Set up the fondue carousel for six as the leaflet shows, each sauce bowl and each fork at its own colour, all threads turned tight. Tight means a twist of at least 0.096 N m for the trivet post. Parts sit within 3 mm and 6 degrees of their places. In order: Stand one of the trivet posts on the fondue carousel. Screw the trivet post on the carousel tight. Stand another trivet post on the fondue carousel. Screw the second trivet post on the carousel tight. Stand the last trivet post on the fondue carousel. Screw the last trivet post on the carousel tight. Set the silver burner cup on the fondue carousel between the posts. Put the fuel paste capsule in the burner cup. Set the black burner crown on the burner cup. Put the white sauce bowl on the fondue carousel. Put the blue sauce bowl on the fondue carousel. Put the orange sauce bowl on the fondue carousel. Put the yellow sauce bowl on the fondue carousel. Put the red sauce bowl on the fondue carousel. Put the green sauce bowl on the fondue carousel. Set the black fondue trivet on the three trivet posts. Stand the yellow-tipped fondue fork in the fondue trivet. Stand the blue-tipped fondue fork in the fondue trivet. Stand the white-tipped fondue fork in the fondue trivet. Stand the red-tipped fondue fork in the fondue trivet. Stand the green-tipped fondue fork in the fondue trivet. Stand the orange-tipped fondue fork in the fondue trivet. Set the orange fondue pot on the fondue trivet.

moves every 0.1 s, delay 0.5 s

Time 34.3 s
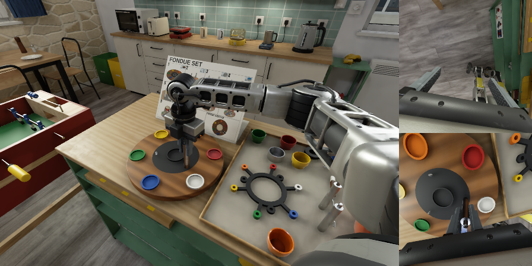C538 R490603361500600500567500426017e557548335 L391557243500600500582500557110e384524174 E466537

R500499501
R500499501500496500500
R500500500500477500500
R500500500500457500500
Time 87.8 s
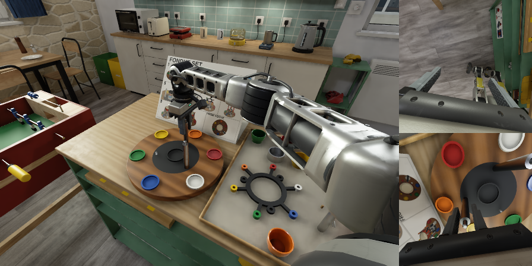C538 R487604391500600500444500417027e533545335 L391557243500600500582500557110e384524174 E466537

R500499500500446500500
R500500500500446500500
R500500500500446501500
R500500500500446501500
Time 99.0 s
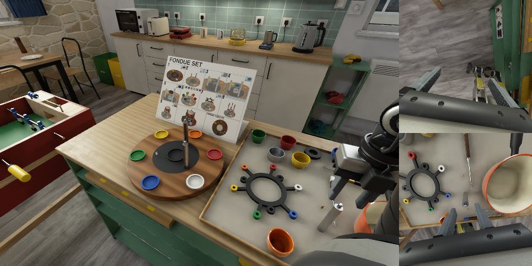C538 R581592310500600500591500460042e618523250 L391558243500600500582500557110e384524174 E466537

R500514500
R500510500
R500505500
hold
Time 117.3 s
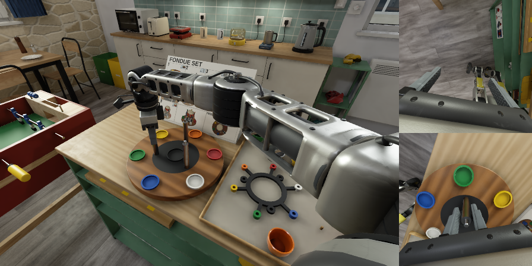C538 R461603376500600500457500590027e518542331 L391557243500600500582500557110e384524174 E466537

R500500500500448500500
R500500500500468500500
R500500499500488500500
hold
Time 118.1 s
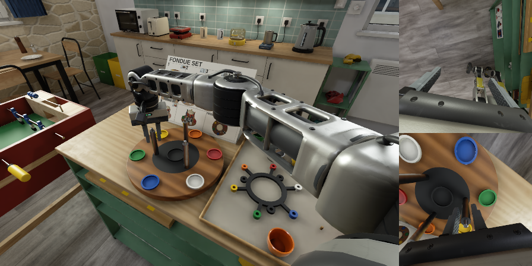C538 R461603376499600500405499469027e518541332 L391557243500600500582500557110e384524174 E466537

hold
hold
hold
R500500500500504500500
R500500500500523500500
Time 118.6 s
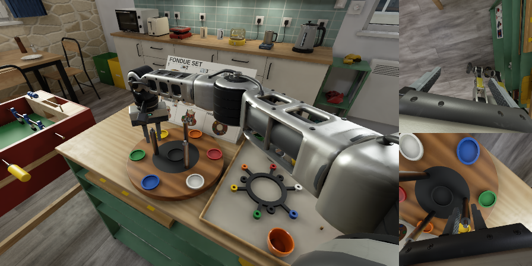C538 R461603376500600500405500469022e518541332 L391557243500600500582500557110e384524174 E466537

R500500500500544500500
R500500500500554500500
R500500500500556500500
R500500500499556500500
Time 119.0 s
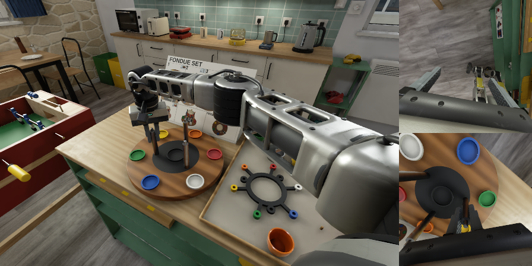C538 R461603376500600500404500471017e518541332 L391557243500600500583500557110e384524174 E466537

R501500500499555500500
R501500500500555500500
R501500499499556500500
R501500499499556500500
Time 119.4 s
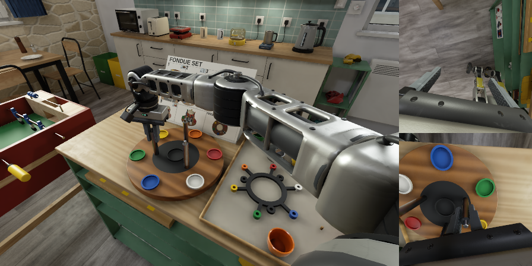C538 R461603376500600500410500543017e518541331 L391557243500600500582500557110e384524174 E466537

R501500499499556500500
R501500499499556500500
R501500499500556500500
R501500498500556500500
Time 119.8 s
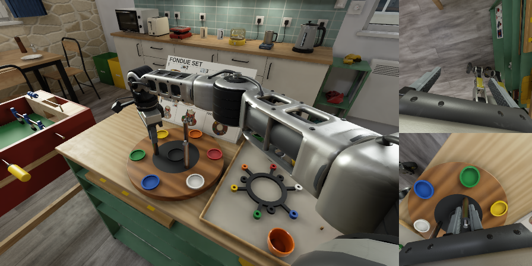C538 R461603376500600500480500598017e517541331 L391557243500600500582500557110e384524174 E466537

R501500498500555500500
R501500498499555500500
R501500498499556501500
R501500497500556500500
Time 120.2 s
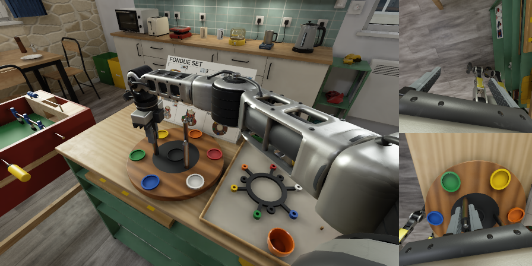C538 R461603376500600500551500586017e517542331 L391557243500600500582500557110e384524174 E466537

R500500497500556500500
R500500497499555500500
R500500497499555500500e501504499
R500500498500555500500
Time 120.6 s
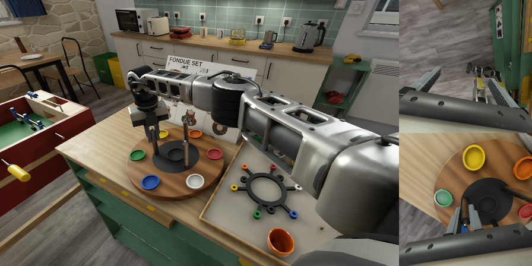C538 R461603376500600500598500521017e517542331 L391557243500600500582500557110e384524174 E466537

R499500498500556500500
R499500498500556501500
R499500498500555501500
R499500498500555500500
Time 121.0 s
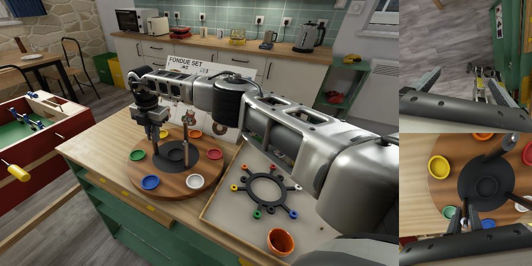C538 R461603376500600500575500433017e517543331 L391557243500600500582500557110e384524174 E466537

R499500499500552501510
R499500499500533501500
hold
hold
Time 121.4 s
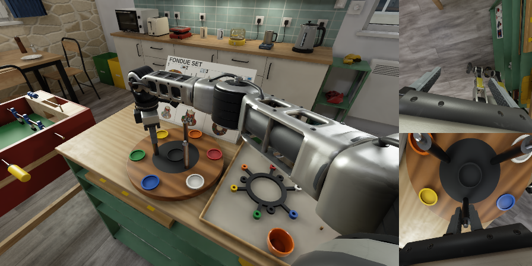C538 R461603376500600500501500400017e518543331 L391557243500600500583500557110e384524174 E466537

R500500500500496500500
R500500500500477500500
R500500500500456500500
R500500500500446500500
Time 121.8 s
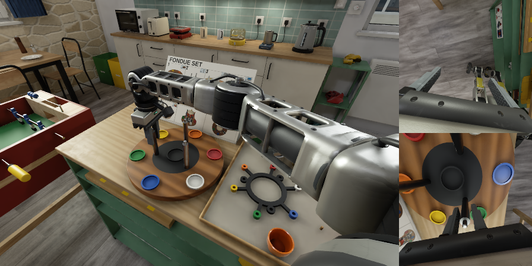C538 R461603376500600500462500407027e518544331 L391557243500600500582500557110e384524174 E466537

R500500500500445500500
R500500500500445500500
R499500500501444500500
R499500500501444500500
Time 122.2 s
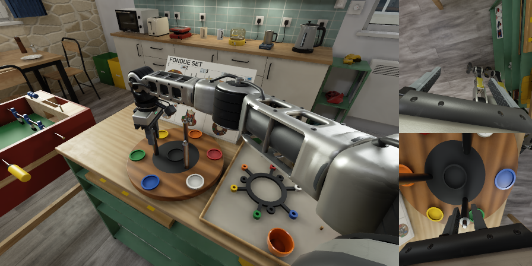C538 R461603376499600500505500400027e518544331 L391557243500600500582500557110e384524174 E466537

R500500500500444500500
R500500500500444500500
R500500500500445500500
R501500500500445500500
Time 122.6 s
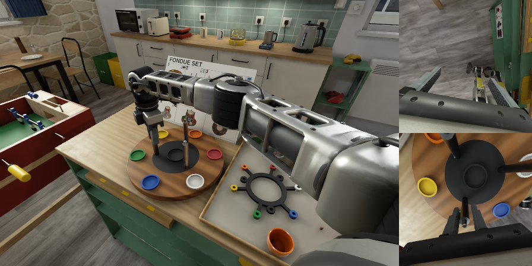C538 R461603376500600500570500429027e518543331 L391557243500600500582500557110e384524174 E466537

R500500500500444500500
R500500501500444500500
R500500500500444500500
R500500500500445501500
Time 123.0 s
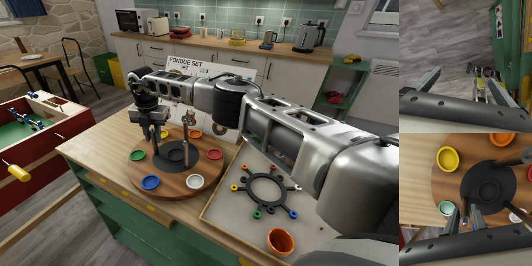C538 R461603376500600500599500514027e517543331 L391557243500600500582500557110e384524174 E466537

R500500500500445501500
R500500500501444500500
R500500500501444500500
R500499500500444500500
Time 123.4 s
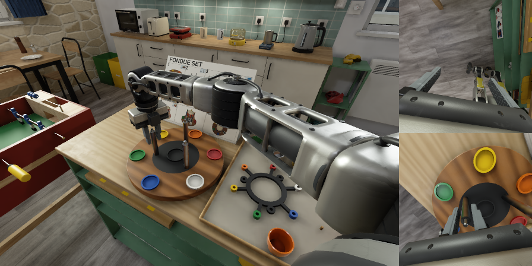C538 R461603376500600500556500583027e517542331 L391557243500600500583500557110e384524174 E466537

R500500500500445500500
R500500500500445500500
R500500500500444500500
R500500500500444500500
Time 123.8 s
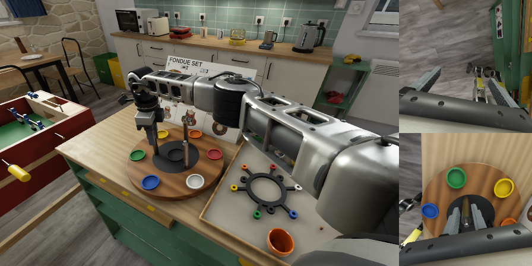C538 R461603376500600500487500599027e518542331 L391557243500600500583500557110e384524174 E466537

R500500500500444500500
R500500500500444500500
R500500500500448500500
R500500500500468500500
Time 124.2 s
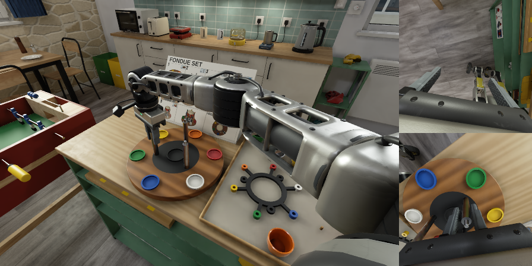C538 R461603376500600500412500548027e518542331 L391557243500600500582500557110e384524174 E466537

R500500500500489500500
hold
R500500500500500500500
R500500500500500500473
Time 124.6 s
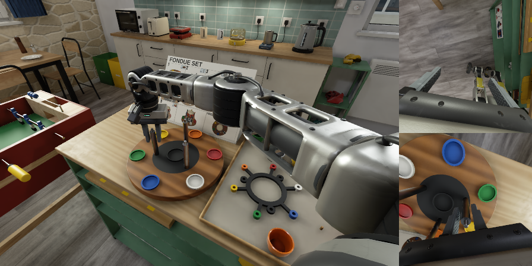C538 R461603376500600500404500473027e518542331 L391557243500600500582500557110e384524174 E466537

hold
hold
hold
R500500500500504500500
R500500500500523500500
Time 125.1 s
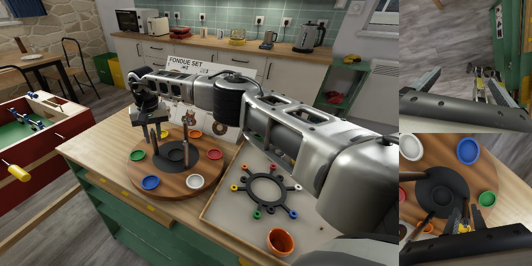C538 R461603376500600500405500469027e518542331 L391557243500600500583500557110e384524174 E466537

R500500500500544500500
R500501500500554500500
R500501500500555500500
R500501500500555500500
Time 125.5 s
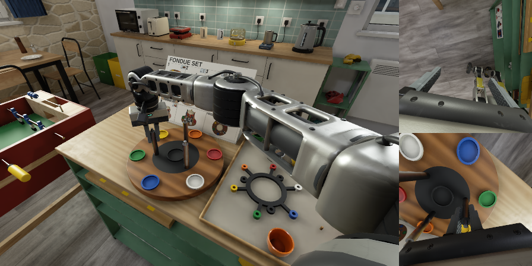C538 R461603376500600500405500470017e518542331 L391557243500600500582500557110e384524174 E466537

R501501500499556500500
R501501500499556500500
R501501500500556500500
R501501499499556500500
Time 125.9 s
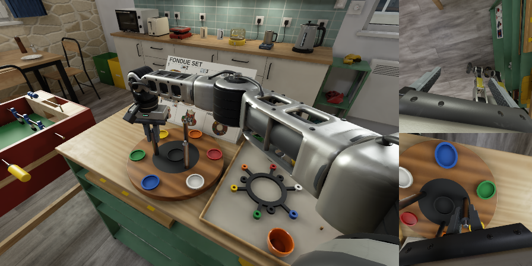C538 R461603376500600500406500533017e518542331 L391557243500600500582500557110e384524174 E466537

R501501499499556500500
R501501499499555500500
R501501499499555500500
R501501498500556500500
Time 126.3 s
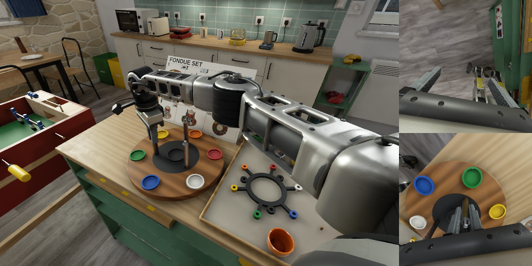C538 R461603376500600500461500592017e517542331 L391557243500600500583500557110e384524174 E466537

R501501498500556500500
R501501498499556500500
R501501498499556500500
R501501497499555500500
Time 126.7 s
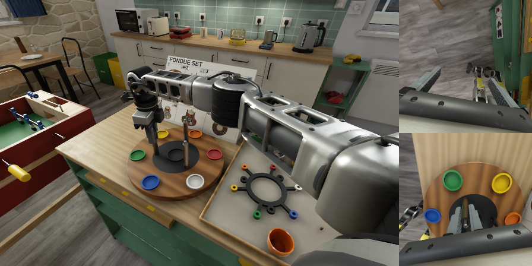C538 R461603376500600500541500591017e517542331 L391557243500600500582500557110e384524174 E466537

R500501497499555500500
R500501497500556500500
R500501497500556501500
R500501497499555501500
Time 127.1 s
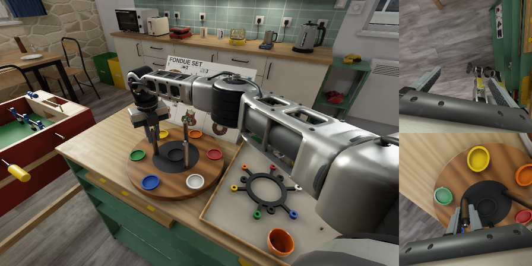C538 R461603376500600500595500530017e517542331 L391557243500600500582500557110e384524174 E466537

R499501498499555500500
R499501498499555500500
R499501498500556501500
R499501498500556501500
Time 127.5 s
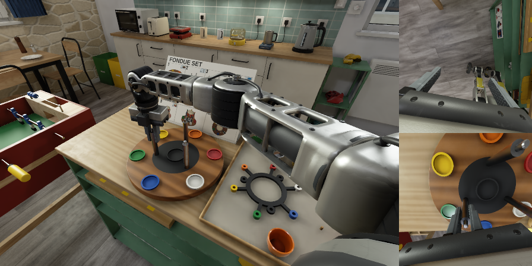C538 R461603376500600500587500450017e517543331 L391557243500600500582500557110e384524174 E466537

R499501498500552501510
R499501499500532501500
R499500500500508500500
R500500501500479500500
